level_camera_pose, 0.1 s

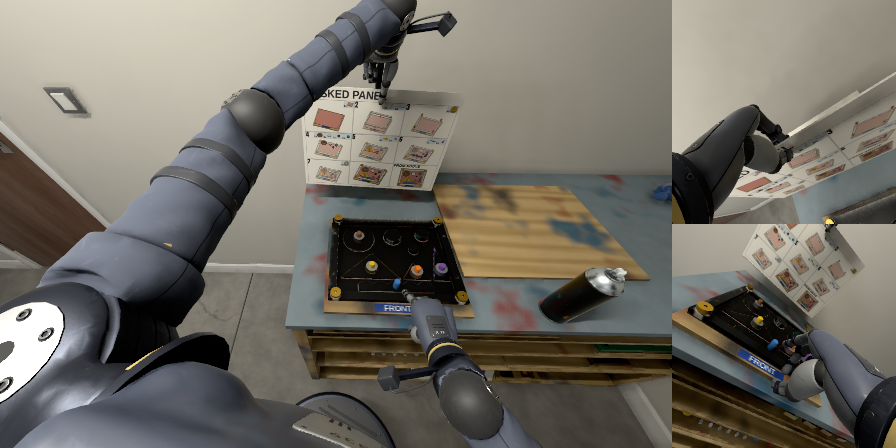R 168 547 198, 2 94 34, 3 -34 94, 37, tips 15 26 124, 23 102 125, 6 53 125, -10 40 66, -21 39 60. L 118 259 657, 0 100 5, -5 5 -100, 0, tips 14 -36 124, 22 -49 125, 5 -49 123, -10 -43 56, -22 -41 51. Base. Head 26 49. Camera 1497, 0 75 66, 100 0 0
R542637300502594534503466594037t500500500i500500500m500500500r500500500l500500500 L529565414500600505495505400000t500500500i500500500m500500500r500500500l500500500 B500500500 E500500

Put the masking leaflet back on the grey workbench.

R542637300502594534503466594033t500503500i500502500m500498500r500500501 L529564414500600505495505400000t505480492i499503498m500510493r500501500l501501501
